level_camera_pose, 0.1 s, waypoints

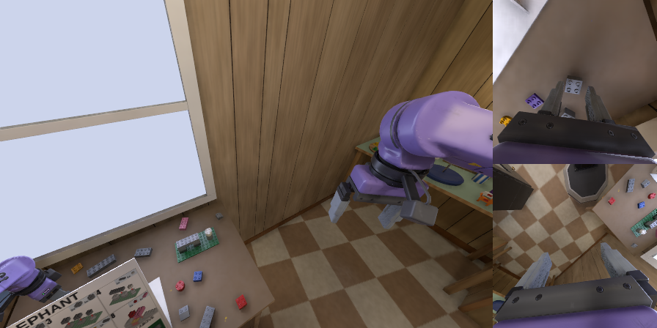R 242 305 207, 0 100 0, -99 0 13, 94. L -682 748 179, 0 100 0, -94 0 34, 43. Base. Camera 794, 0 61 79, 100 0 0
R560576302500600500401500513094 L330687295500600500406500534043 B500500500

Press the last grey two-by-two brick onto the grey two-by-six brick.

R561576302 L330689295
